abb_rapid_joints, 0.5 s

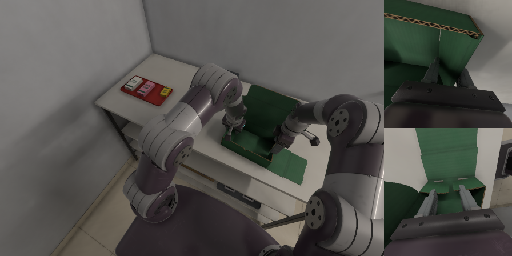R joints -9 37 11 90 1 40 -81, 501 -115 80, 2 1 -100, -100 0 -2, 54. L joints -14 31 30 89 -14 13 22, 524 88 37, 32 -2 -95, 8 100 0, 40. Torso joints 675. Base. Head 29 54. Camera 4 35 721, 51 28 -81, 48 -88 0
T_ROB_R: MoveAbsJ [-9.3,37.3,11.2,90.4,0.5,39.7,-81.3], vmax, fine, tool0;
T_ROB_R: g_MoveTo 53.5;
T_ROB_L: MoveAbsJ [-13.7,30.8,29.7,88.7,-13.8,12.9,22.3], vmax, fine, tool0;
T_ROB_L: g_MoveTo 39.8;
Set_torso [675.4];
Set_base [0.0,0.0,0.0];
Set_head [28.6,54.4];

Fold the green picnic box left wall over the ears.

T_ROB_R: MoveAbsJ [-9.4,38.5,11.3,89.6,0.1,40.2,-80.4], vmax, fine, tool0;
T_ROB_R: g_MoveTo 53.9;
T_ROB_L: MoveAbsJ [-13.6,7.9,76.3,60.2,-50.4,6.2,57.7], vmax, fine, tool0;
T_ROB_L: g_MoveTo 23.3;
Set_base [0.1,-0.1,0.0];
Set_head [28.6,54.5];
